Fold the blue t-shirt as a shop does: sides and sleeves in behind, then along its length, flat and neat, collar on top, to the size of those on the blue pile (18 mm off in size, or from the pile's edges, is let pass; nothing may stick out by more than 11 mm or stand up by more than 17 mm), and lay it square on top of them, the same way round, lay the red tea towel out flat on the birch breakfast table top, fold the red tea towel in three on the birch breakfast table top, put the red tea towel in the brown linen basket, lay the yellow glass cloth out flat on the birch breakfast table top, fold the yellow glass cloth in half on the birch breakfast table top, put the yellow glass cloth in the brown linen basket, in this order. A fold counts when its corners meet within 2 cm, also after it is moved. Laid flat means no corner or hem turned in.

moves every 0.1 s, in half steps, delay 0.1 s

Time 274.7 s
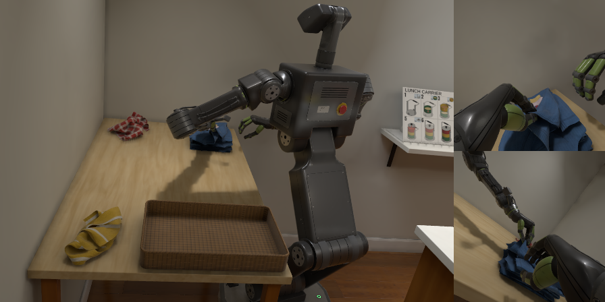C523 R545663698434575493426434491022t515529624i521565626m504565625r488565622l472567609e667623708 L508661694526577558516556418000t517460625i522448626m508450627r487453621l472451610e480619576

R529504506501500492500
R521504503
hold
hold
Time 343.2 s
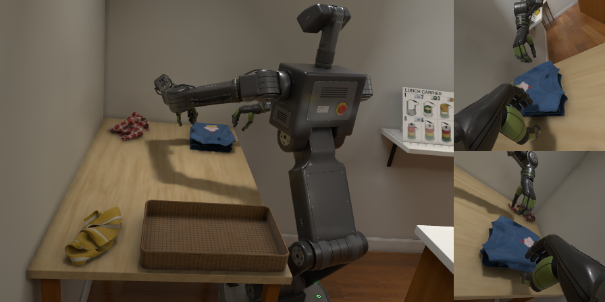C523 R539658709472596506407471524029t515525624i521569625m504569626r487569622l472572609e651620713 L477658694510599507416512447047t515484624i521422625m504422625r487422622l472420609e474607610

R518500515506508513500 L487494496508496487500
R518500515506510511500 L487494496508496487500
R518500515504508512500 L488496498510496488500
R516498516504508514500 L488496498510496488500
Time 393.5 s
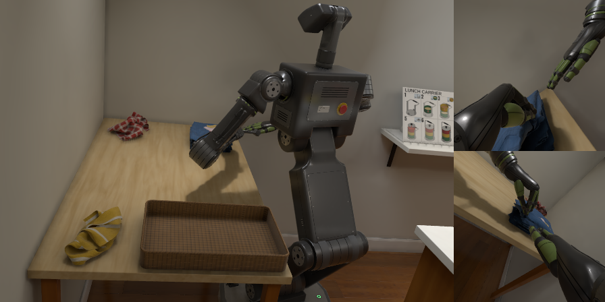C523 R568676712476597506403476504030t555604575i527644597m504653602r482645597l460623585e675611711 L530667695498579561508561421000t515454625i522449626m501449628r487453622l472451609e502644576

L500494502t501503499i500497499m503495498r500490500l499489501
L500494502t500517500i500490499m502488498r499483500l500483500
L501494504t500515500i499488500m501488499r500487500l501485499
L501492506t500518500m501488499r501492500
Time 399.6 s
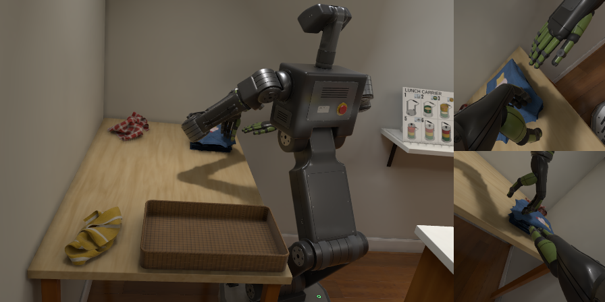C523 R568676712476597506403475504030t555604575i527644597m504653602r482645597l460623585e676611711 L531666685495598479509479403057t515489625i521417625m504417625r488417622l472415609e491635613

hold
hold
hold
L501484496
L499466494
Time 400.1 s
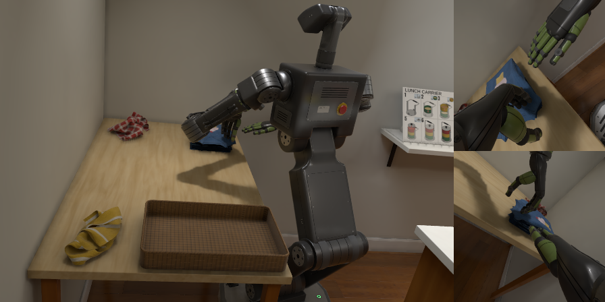C523 R568676712476597506403475504030t555604575i527644597m504653602r482645597l460623585e676611711 L531666684495597478509479403057t515489625i521417625m504417625r488417622l472415609e490635612

L493448493504498499500
L483440494506498499500
L469442494512498498500e471470484
L454448493516496498500
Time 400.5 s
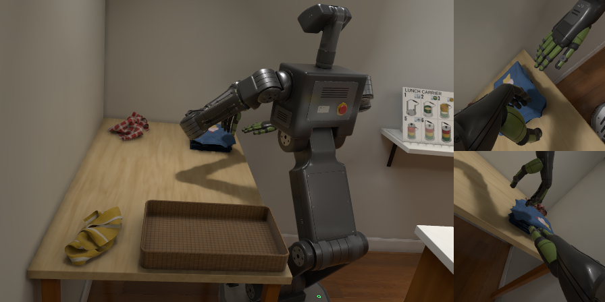C523 R569676712476597506403475504030t555604575i527644597m504653602r482645597l460623585e676611711 L529657683495598481510481402057t515489625i521417625m504417625r488417622l472415609e488632613

L446454492518496497500
L444460492518496497500
L442464490518494499500
L440466491518494499500
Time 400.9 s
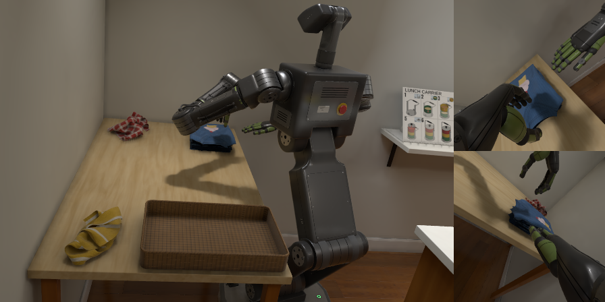C523 R568676712476597506403475504030t555604575i527644597m504653602r482645597l460623585e676611711 L518647683497600493513493401057t515489625i521417625m504417625r488417622l472415609e481625604

L438470491516494500500
L438474493516494500500
L444480492514494502500
L450486493512496502500
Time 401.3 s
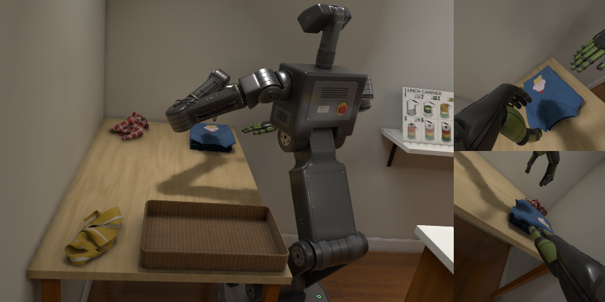C523 R568676712476597506403476504030t555604575i527644597m504653602r482645597l460623585e676611711 L505641682498600506517506402057t515489625i521417625m504417625r488417622l472415609e477618590

L465490495510496501500
L477494495
L490496497502498502500
L498498498502500502500
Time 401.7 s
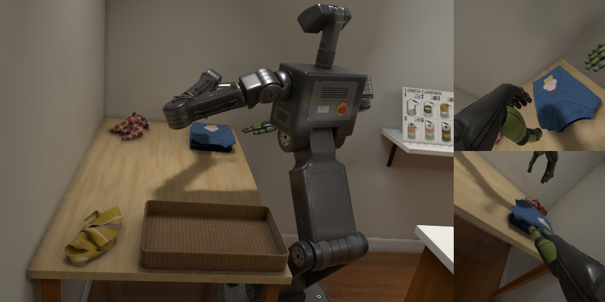C523 R568676712476597506403476504030t555604575i527644597m504653602r482645597l460623585e676611711 L497639681497599512520513403057t515489625i521417625m504417625r488417622l472415609e475613582

hold
L502498498
hold
Rt511493504i499495505m500498502r500499501
Rt523468520i497487513m500489510r501494506l501499502
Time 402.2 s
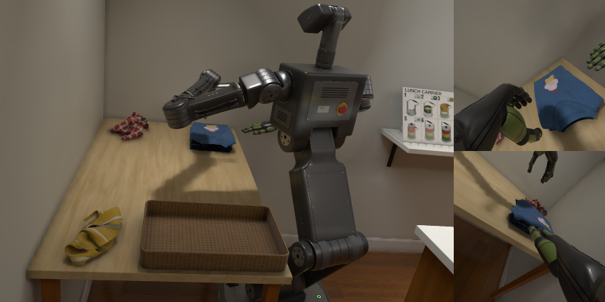C523 R568676712476597506403476504030t555604575i527644597m504653602r482645597l460623585e675611711 L496639681497599513520514403057t515489625i521417625m504417625r488417622l472415609e475612581

Rt515437539i495472523m500476518r502488511l503496506
Rt481413546i495472521m500463519r504470520l507489512
Rt442412532i497480513m500467513r504475516l509487512
Rt448444515i499486507m500477506r503482510l508486511
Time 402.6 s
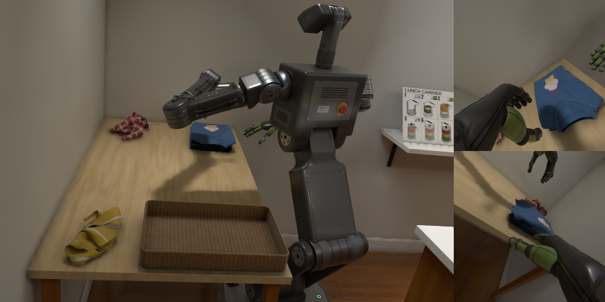C523 R568676712476597506403476504052t577564601i523626614m504637616r484637605l462621588e675611711 L496639681497599513520514403057t515489625i521417625m504417625r488417622l472415609e475612581

Rt464468499m500489502r501487505
Rt486488497
Rt493503499i500493502m500492500r500488502l502494504
R499492496501498504500t497514500i500484501m500487500r500486501l502491505
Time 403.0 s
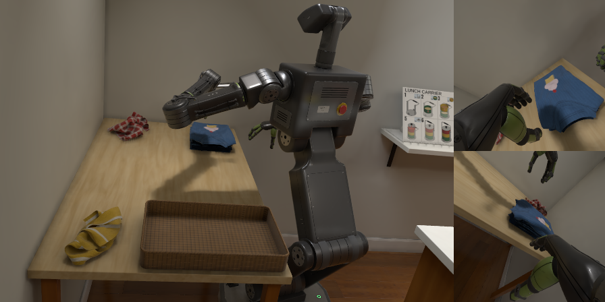C523 R568676712476597506403476504096t518490624i521607624m504607625r487609621l470605601e675611711 L496639681497599513520514403057t515489625i521417625m504417625r488417622l472415609e475612581

R495484495499498510500i500485501m500488500r500487500
R489478492498496514500t499512500i500489500m500488500r500488500l500494503
R482474488497494519500t499513500i500488500m500488500r500488500l500493503
R478474487497494521500t500506500i500488500m500488500r500487500l500487503e496496503
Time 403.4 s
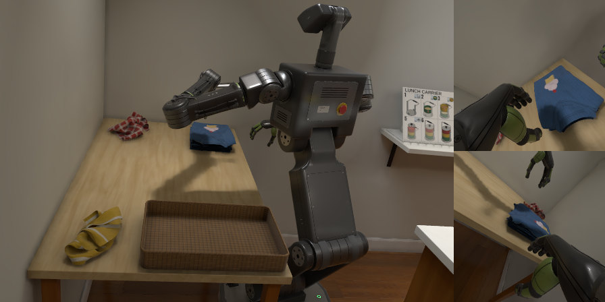C523 R567673711470595505405470503073t515504624i521590625m504593625r487593621l472596606e676611711 L496639681497599513520514403057t515489625i521417625m504417625r488417622l472415609e475612581

R476478487497496521500t500505500i500495500m500489500r500494500l501489502e494500503
R472480486497494521500t500503500i500496500m500495500r500495500l500493501e490510499
R467482485497494521500t500502500m499500500r500497500l500496500
R465486485499494520500t501512499i500492499m500499499
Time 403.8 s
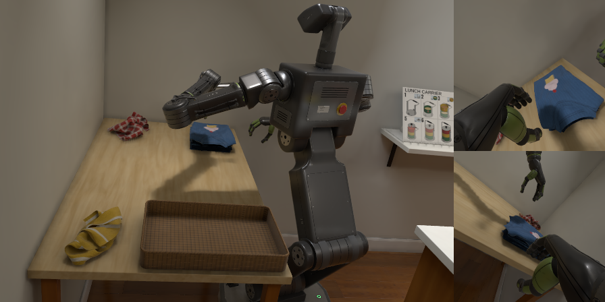C523 R561669709456590501410456500054t515512624i521581626m504580625r487582621l473584609e675612711 L496639681497599513520514403057t515489625i521417625m504417625r488417622l472415609e475612581

R463492481499494520500t500503500i500498500m500498500
R459494480497492521500t501512498i500494499m500494499
R455498480497492521500t500496500i500503500m500499500
R451500481499494518500i500503500
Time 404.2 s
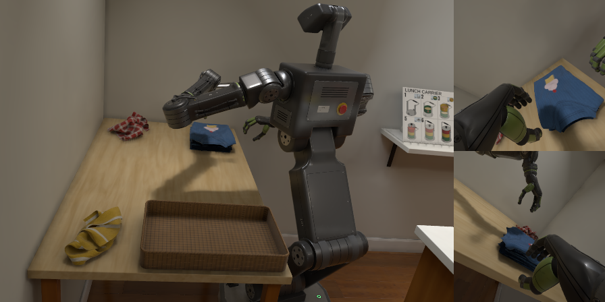C523 R552666705443582497418443496043t515519624i521576625m504578625r487580621l472581609e670617710 L496639681497599513520514403057t515489625i521417625m504417625r488417622l472415609e475612581

R448502479499494518500m500502501
R453502483498494516500
R461504485500496512500
R472502488501496508500
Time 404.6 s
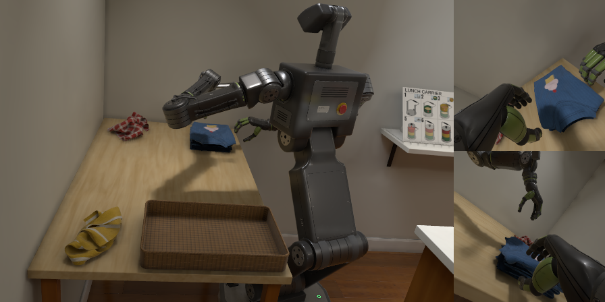C523 R541666701434575494426433493048t515516624i521578625m504579625r487580621l472581609e661624709 L496639681497599513520514403057t515489625i521417625m504417625r488417622l472415609e475612581

R480500491501498506500
R485500496
R483498496
R486498498
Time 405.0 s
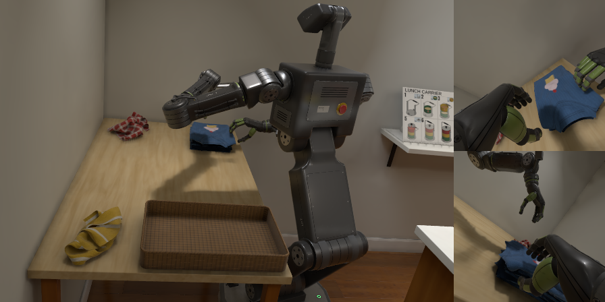C523 R535667699430571492430429492048t515516624i521579625m504579625r487580621l472581609e656626708 L496639681497599513520514403057t515489625i521417625m504417625r488417622l472415609e476612581

R486496498
R490494497
R492492497
R496490499
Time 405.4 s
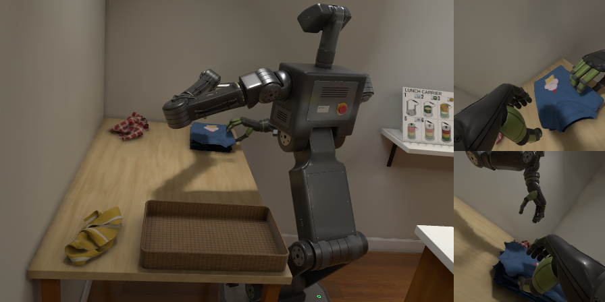C523 R531667699430571492430429492048t515516624i521579625m504579625r487580621l472581609e653627708 L496639681497599513520514403057t515489625i521417625m504417625r488417622l472415609e476612581

R496486499
R496486499
R496488499
R496490499
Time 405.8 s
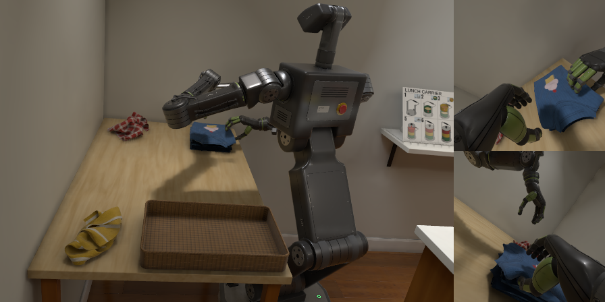C523 R530665699430571492430429492048t515516624i521579625m504579625r487580621l472581609e652627708 L496639681497599513520514403057t515489625i521417625m504417625r488417622l472415609e476612581

R496492499
hold
hold
hold
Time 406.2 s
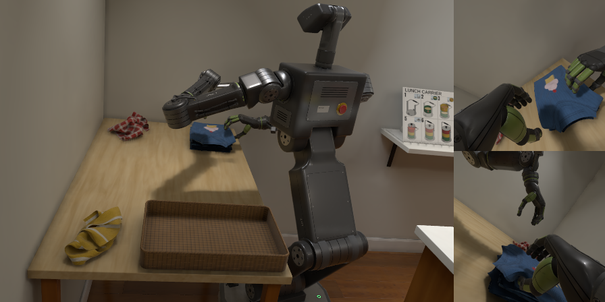C523 R528664698430571492430429492048t515516624i521579625m504579625r487580621l472581609e651626709 L496639681497599513520514403057t515489625i521417625m504417625r488417622l472415609e475612581

Rt500505501i500495500m500495500r500495500l500495500
hold
Rm500495500r500495500
Rt500505500i500496500m500495500r500495500l500495500
Rt500505500i500496500m500495500r500495500l500495500
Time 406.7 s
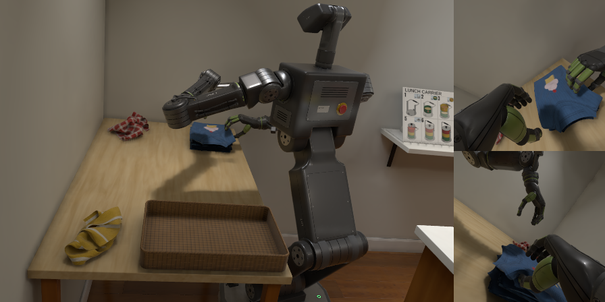C523 R528664699430571492430429492039t515520625i521574625m504574625r487574621l472576609e651626709 L496639681497599513520514403057t515489625i521417625m504417625r488417622l472415609e475612581

Rt500505500i500496500m500495500r500495500l500495500
Rt499505500i500496500m500495500r500495500l500495500
Rt499505500i500496500m500495500r500495500l500495500
Rt500506500i500496500m500495500r500495500l500495500
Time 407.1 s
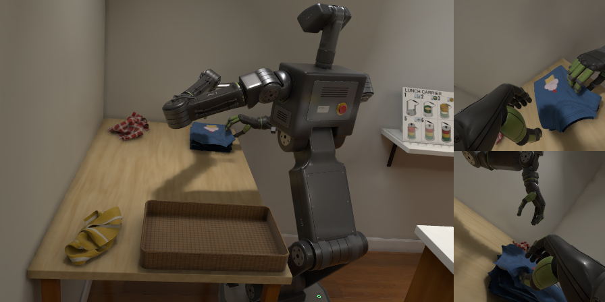C523 R528664699430571492430429492028t515526625i521569625m504567626r487568621l472570609e651627709 L496639681497599513520514403057t515489625i521417625m504417625r488417622l472415609e475612581

Rt500506500i500496500m500495500r500495500l500495500
Rt500505500i500496500m500495500r500495500l500494500
Rt500506500i500496500m500495500r500495500l500494500
Rt500506500i500496500m500494500r500495500l500494500
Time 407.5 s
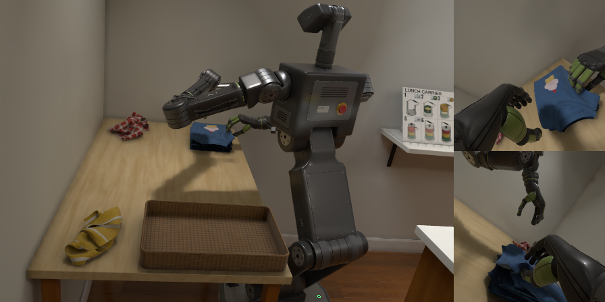C523 R528664699430571492430429492017t515532625i521565625m504562626r487563622l472564609e651627709 L496639681497599513520514403057t515489625i521417625m504417625r488417622l472415609e475612581

Rt500506500i500496500m500494500r500495500l501494500
Rt500506499i500495500m500494499r500495500l501494500
Rt500506499i500495500m500494499r500495500l500494500
Rt500506500i500495500m500495500r500495500l500495500
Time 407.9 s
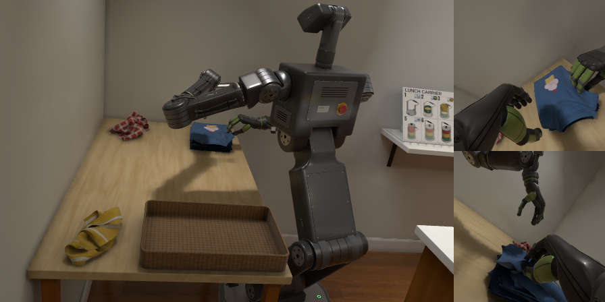C523 R528664699430571492430429492003t515539625i521559625m504555625r487556622l473556609e651626709 L496639681497599513520514403057t515489625i521417625m504417625r488417622l472415609e476612581

Rt500506500i500495500m500495500r500495500l500494500
Rt500508499i500494499m500494499r500495500
Rt500503498i500493499m500493498r500495500
Rt500503498i500492499m500495498
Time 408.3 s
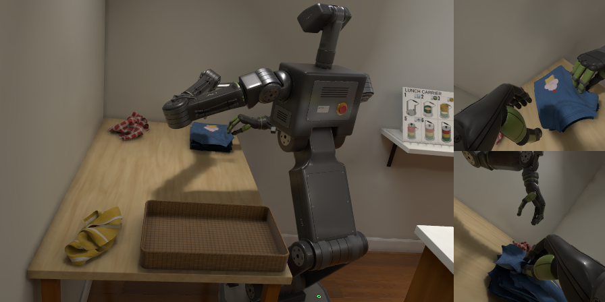C523 R528664699430571492430429492001t515538626i522556626m504553627r487550622l472549610e651626709 L496639681497599513520514403057t515489625i521417625m504417625r488417622l472415609e476612581

Rm500497498
Ri499492498
Rt501518495i499492497m501494498
Rt503529489i498487494m501491496
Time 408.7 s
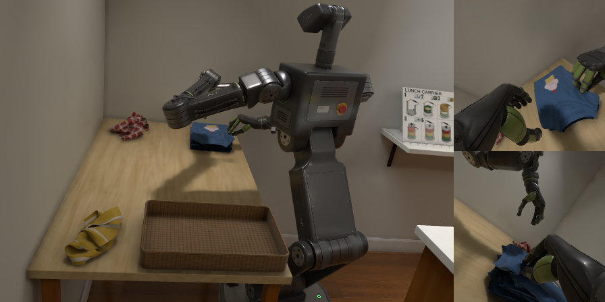C523 R528664699430571492430429492002t515535626i522551626m503551626r487547622l472549609e651626709 L496639681497599513520514403057t515489625i521417625m504417625r488417622l472415609e476612581

Rt504538482i498483491m501488494
hold
R506502499
R508504499
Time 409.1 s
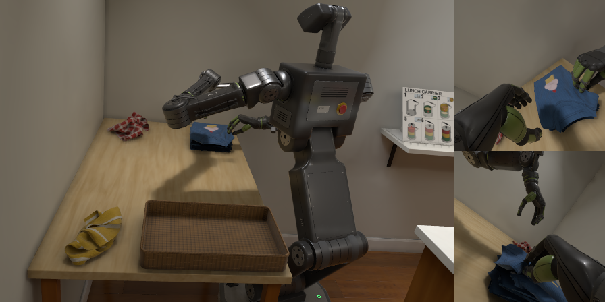C523 R528664699430571492430429492000t514538625i519553626m501551627r487548622l472549609e651626709 L496639681497599513520514403057t515489625i521417625m504417625r488417622l472415609e475612581

R508504499i500481492
R506504499
R506504499
R508504501
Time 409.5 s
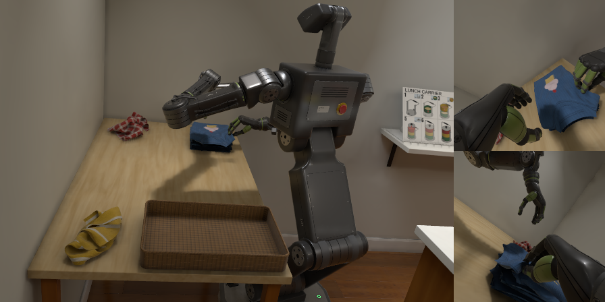C523 R530665699430571492430429492000t514538625i521553626m501551627r487547622l472549609e652627708 L496639681497599513520514403057t515489625i521417625m504417625r488417622l472415609e475612581

R508504501
R508504499
R508504499
R506504499
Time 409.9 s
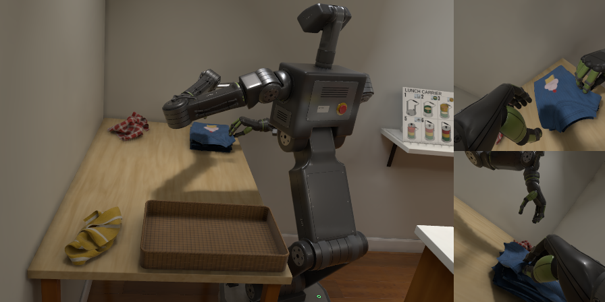C523 R531666699430571492430429492000t515538625i521553626m501551627r487547622l472549609e653627708 L496639681497599513520514403057t515489625i521417625m504417625r488417622l472415609e476612581

R506504499
R504502499
R504502499
hold
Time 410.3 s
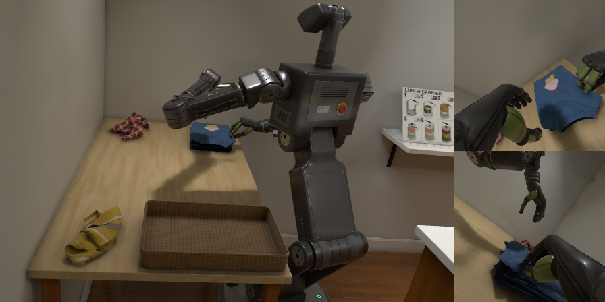C523 R531667699430571492430429492000t515538625i521553626m501551627r487547622l472549609e653627708 L496639681497599513520514403057t515489625i521417625m504417625r488417622l472415609e476612581

hold
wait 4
L508504511500502498500t500494500i500510500m500510500r500510500l500510500
L515512522497506496500
L523520535497510496500i500505500m500505500r500505500l500504500
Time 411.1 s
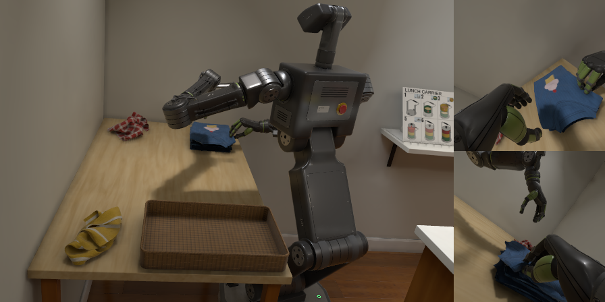C523 R531668699430571492430429492000t515538625i521553626m501551627r487547622l472549609e653627708 L496639681497599513520514403057t515489625i521417625m504417625r488417622l472415609e476613582

L526526543497512496500t500496500i500503500m500503500r500503500l500503500
L529530544497512494500t500496500
L530532542497510494500t500496500
L532532540499510496500t500494499i500504500m500502500
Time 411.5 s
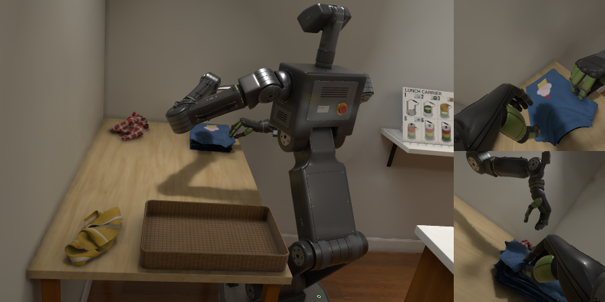C523 R531668699430571492430429492000t515538625i521553626m501551627r487547622l472549609e653627708 L501645690502599511512510401041t515482625i521426625m504426625r488426622l472424610e478620592

L534534537499510496500t500499500i500501500m499500500
L533536534497510496500t500499500m500501500
L535538533498508498500t500501500m500499500
L535538531500506498500i500499500m501500500
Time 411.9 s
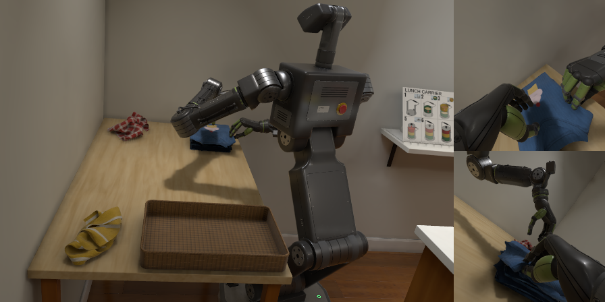C523 R531668699430571492430429492000t515538625i521553626m501551627r487547622l472549609e653627708 L507652698506599509506509401035t515478624i521429625m504428625r488427622l472425610e482627600

L535540529500506498500
L532538524500506498500
L527530518500506498500
L520522511
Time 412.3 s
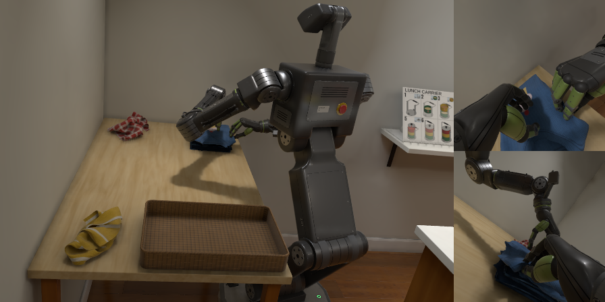C523 R531668699430571492430429492000t515538625i521553626m501551627r487547622l472549609e653627708 L514661704508599507501507400037t515479624i521428626m504427625r488427622l472425610e487632606

L513514506m499500500
R500498498 L507508503500500500500
R496498499 L500502500
R492498497 L493498497
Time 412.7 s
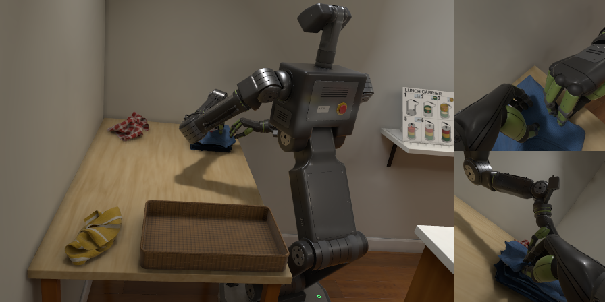C523 R531668699430571492430429492000t515538625i521553626m501551627r487547622l472549609e653627708 L518666707509599507498507400037t515479624i521428626m504427625r488427622l472425610e489634608

R490498497 L489498496
R490498497 L489500496
R492498497 L490500497
R492498497 L490498497
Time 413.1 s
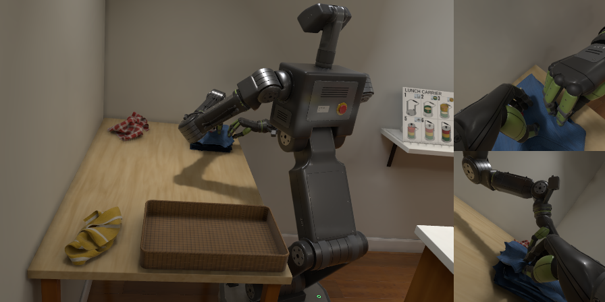C523 R529668699430571492430429492000t515538625i521553626m501551627r487547622l472549609e651628708 L516666707509599507498507400037t515479624i521428626m504427625r488427622l472425610e488633607

R490498497 L490498497
R490498497 L490498497
R490498497 L490500497
R492498497 L492498497
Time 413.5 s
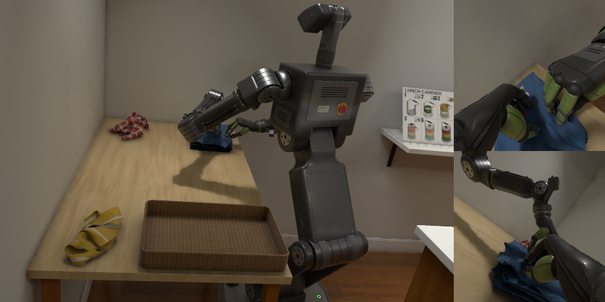C523 R527668698430571492430429492000t515538625i521553626m501551627r487547622l472549609e649628708 L513666706509599507498507400037t515479624i521428626m504427625r488427622l472425610e488633606

R493498497 L493498497
R496498499 L496498499
R498498498
R500498498 L500498500
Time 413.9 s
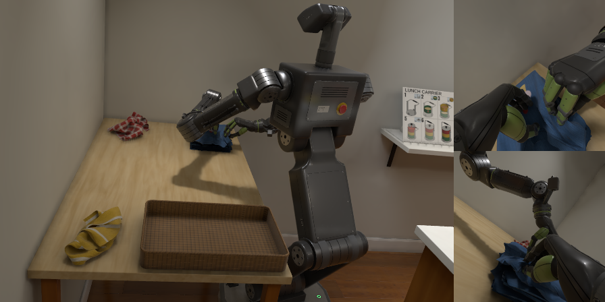C523 R525668698430571492430429492000t515538625i521553626m501551627r487547622l472549609e647629707 L512667706509599507498507400037t515479624i521428626m504427625r488427622l472425610e487632606

hold
hold
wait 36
R502502500 L504504497
R502504500 L506510499
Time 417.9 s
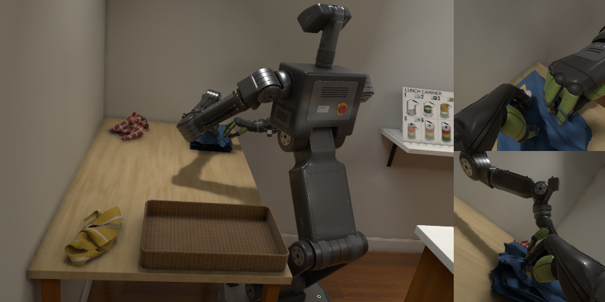C523 R525668698430571492430429492000t515538625i521553626m501551627r487547622l472549609e647629707 L511667706509599507498507400037t515479624i521428626m504427625r488427622l472425610e487632606

R502506498 L506514499
R502508498 L504512499
R502506498 L502508498
R502504498 L500506498
